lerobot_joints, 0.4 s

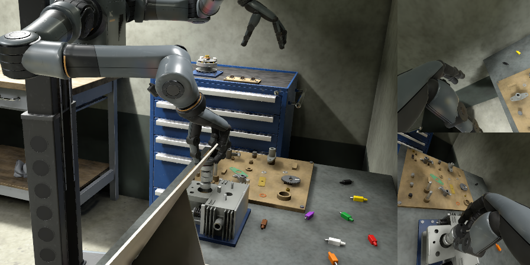R joints -14 77 14 101 102 -64 -43, 472 -492 153, 0 0 -100, 76 65 0, 27, tips 17 25 124, 25 68 125, 6 68 124, -14 42 56. L joints 80 39 -57 104 55 -95 74, 606 -13 363, 0 0 -100, -100 0 0, 96, tips 17 13 122, 29 -106 123, 6 -107 125, -18 -107 121. Torso joints 746. Base. Camera 523 -1417 522, -7 95 -32, 99 9 4
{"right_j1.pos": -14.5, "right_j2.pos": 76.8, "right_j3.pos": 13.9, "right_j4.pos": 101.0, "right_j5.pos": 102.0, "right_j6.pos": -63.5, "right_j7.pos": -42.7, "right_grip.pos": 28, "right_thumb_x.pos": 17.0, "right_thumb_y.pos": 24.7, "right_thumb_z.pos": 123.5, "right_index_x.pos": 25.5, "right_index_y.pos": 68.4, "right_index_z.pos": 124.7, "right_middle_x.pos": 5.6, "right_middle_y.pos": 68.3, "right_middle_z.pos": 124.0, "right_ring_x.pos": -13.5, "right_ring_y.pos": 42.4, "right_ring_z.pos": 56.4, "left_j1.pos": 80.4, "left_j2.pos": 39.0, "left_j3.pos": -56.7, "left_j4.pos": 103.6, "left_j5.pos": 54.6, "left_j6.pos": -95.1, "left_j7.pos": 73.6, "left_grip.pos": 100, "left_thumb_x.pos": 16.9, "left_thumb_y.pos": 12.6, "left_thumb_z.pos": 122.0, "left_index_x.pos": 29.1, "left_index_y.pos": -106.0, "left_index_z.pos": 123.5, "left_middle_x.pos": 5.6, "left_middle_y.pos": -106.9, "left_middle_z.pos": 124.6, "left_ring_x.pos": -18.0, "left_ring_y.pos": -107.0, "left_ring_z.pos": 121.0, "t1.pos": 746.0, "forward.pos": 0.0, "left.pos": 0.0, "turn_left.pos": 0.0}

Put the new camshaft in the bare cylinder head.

{"right_j1.pos": -12.9, "right_j2.pos": 75.3, "right_j3.pos": 10.4, "right_j4.pos": 99.7, "right_j5.pos": 100.5, "right_j6.pos": -62.3, "right_j7.pos": -43.8, "right_grip.pos": 13, "right_thumb_x.pos": 18.6, "right_thumb_y.pos": 43.4, "right_thumb_z.pos": 118.6, "right_index_x.pos": 24.5, "right_index_y.pos": 57.6, "right_index_z.pos": 121.8, "right_middle_x.pos": 5.6, "right_middle_y.pos": 60.7, "right_middle_z.pos": 121.2, "right_ring_x.pos": -13.4, "right_ring_y.pos": 42.4, "right_ring_z.pos": 56.3, "left_j1.pos": 80.3, "left_j2.pos": 39.1, "left_j3.pos": -56.7, "left_j4.pos": 103.9, "left_j5.pos": 54.6, "left_j6.pos": -95.2, "left_j7.pos": 73.6, "left_grip.pos": 100, "left_thumb_x.pos": 16.9, "left_thumb_y.pos": 12.6, "left_thumb_z.pos": 122.0, "left_index_x.pos": 29.1, "left_index_y.pos": -106.0, "left_index_z.pos": 123.5, "left_middle_x.pos": 5.6, "left_middle_y.pos": -106.9, "left_middle_z.pos": 124.6, "left_ring_x.pos": -18.0, "left_ring_y.pos": -107.0, "left_ring_z.pos": 121.0, "t1.pos": 746.2, "forward.pos": 0.0, "left.pos": 0.0, "turn_left.pos": 0.0}
